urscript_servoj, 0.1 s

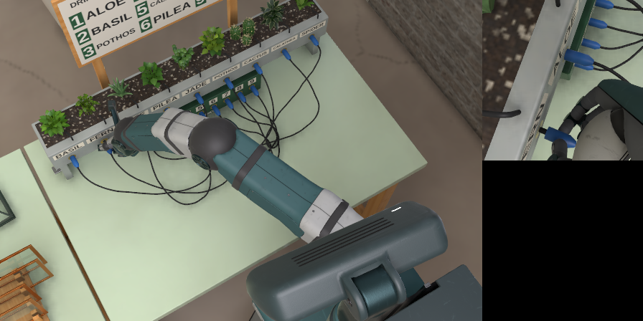R joints -24 72 68 20 137, 695 302 119, 45 66 -60, -8 -64 -77, 2, tips 17 34 106, 18 57 108, 7 45 62. Torso joints 781. Base. Camera -135 363 1684, 36 -20 -91, -50 -87 -1
servoj([-0.4267, 1.2517, 1.1954, 0.3410, 2.3837])
rq_move(251)
set_thumb([0.017, 0.034, 0.106])
set_index([0.018, 0.057, 0.108])
set_middle([0.007, 0.045, 0.062])
set_torso([0.781])
set_base([0.000, 0.000, 0.0000])

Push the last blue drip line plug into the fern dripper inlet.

servoj([-0.4248, 1.2546, 1.1878, 0.3459, 2.3832])
rq_move(254)
set_thumb([0.020, 0.048, 0.098])
set_index([0.021, 0.043, 0.100])
set_middle([0.007, 0.045, 0.063])
set_base([0.000, 0.000, -0.0003])
